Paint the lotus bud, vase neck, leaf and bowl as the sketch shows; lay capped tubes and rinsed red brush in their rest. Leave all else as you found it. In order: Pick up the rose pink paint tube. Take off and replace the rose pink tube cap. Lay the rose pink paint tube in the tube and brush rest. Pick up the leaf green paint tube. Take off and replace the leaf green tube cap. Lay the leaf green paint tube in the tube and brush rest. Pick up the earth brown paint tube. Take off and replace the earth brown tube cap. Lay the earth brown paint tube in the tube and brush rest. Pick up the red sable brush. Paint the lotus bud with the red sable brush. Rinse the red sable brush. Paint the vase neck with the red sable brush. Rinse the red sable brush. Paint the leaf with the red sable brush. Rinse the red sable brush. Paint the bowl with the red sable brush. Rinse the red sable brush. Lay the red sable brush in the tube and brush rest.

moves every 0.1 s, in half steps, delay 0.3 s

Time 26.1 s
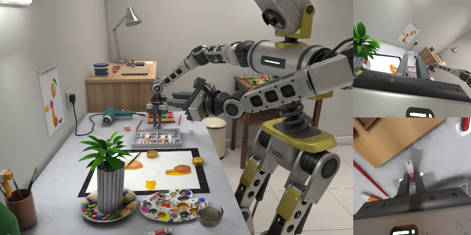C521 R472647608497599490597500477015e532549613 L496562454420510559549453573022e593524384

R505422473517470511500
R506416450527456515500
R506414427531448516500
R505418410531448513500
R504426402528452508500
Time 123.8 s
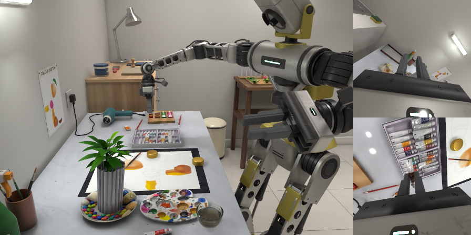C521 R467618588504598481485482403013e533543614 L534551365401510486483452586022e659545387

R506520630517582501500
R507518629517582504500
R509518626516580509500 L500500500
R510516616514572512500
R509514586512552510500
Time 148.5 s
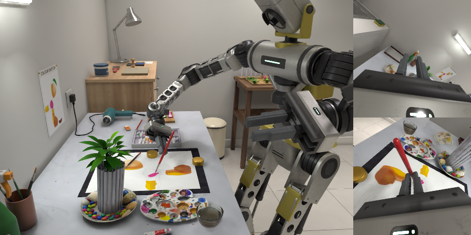C521 R489629494522553418427453450008e519571591 L534551365401510486483453586022e659545387

R474500481
R468500479
R467500477
R471500481
R478500486
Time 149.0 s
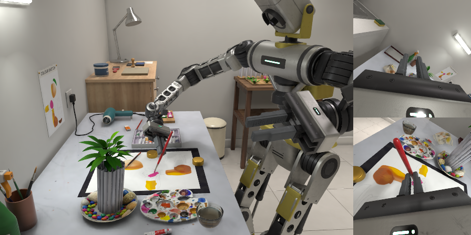C521 R484629491523553418427454450008e516572586 L534551365402510486483453586022e659545387

R491500495
R503500505
R515500513
R524500521
R531500526
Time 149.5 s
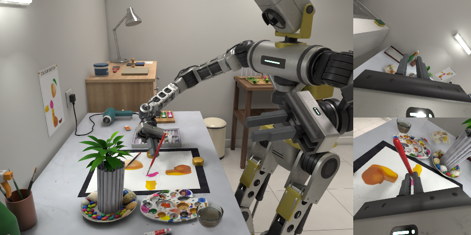C521 R480628489523553418427453450008e515573582 L534551365402510486483453586022e659545387

R532500527
R528500523
R520500517
R511500509
hold
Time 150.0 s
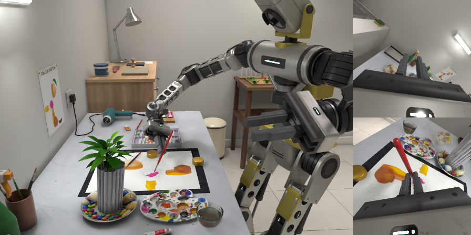C521 R488629495522553418427453450008e519571591 L534551365401510486483453586022e659545387

hold
hold
R494500495
R486500491
R477500484
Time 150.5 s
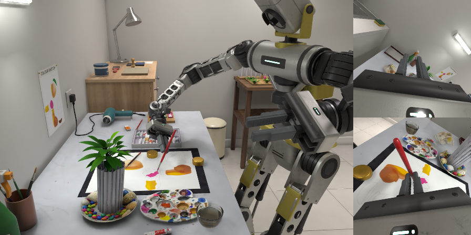C521 R489629496523553418427453450008e519571592 L534551365402510486483453586022e659545387

R468500479
R464500478
R466500479
R473500482
R483500489
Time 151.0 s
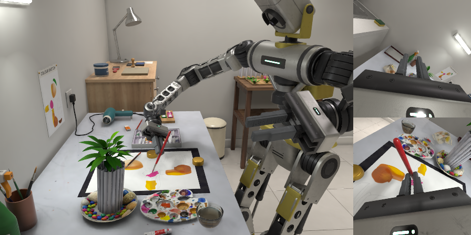C521 R483629492523553418427454449008e516572585 L534551365402510486483453586022e659545387

R497500500
R508500509
R521500518
R531500526
R532500527
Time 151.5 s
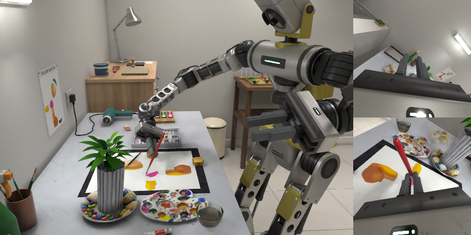C521 R479629490523553418427453450008e515573582 L534551365402510486483453586022e659545387

R532500524
R526500519
R515500513
R500500503
R488500493
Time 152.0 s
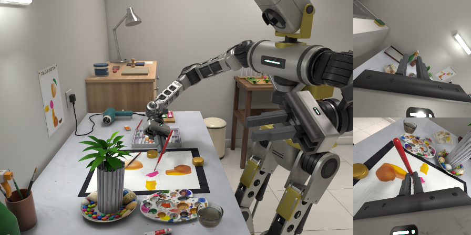C521 R488628497522553418427453450008e519571591 L534551365401510486483453586022e659545387

R476500485
R468500479
R462500476
R464500478
R473500482
